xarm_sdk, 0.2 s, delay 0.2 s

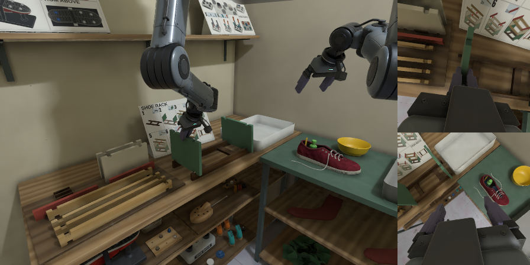R 329 -135 406, 49 28 -83, 50 -87 0, 94. L 242 362 187, 26 45 -85, 86 -51 -1, 14. Base. Camera -595 -2 565, 88 31 -37, 32 -95 -3
right.set_servo_cartesian([329.2, -135.1, 405.6, 179.8, -34.2, 30.0])
right.set_gripper_position(850)
left.set_servo_cartesian([242.2, 361.5, 187.1, -179.4, -31.3, 59.0])
left.set_gripper_position(125)
base.move(0.0, 0.0, 0.0)

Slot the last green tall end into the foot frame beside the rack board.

right.set_servo_cartesian([328.8, -134.9, 405.5, 179.8, -34.1, 30.0])
left.set_servo_cartesian([241.0, 362.4, 172.3, -179.6, -31.3, 59.0])
left.set_gripper_position(0)
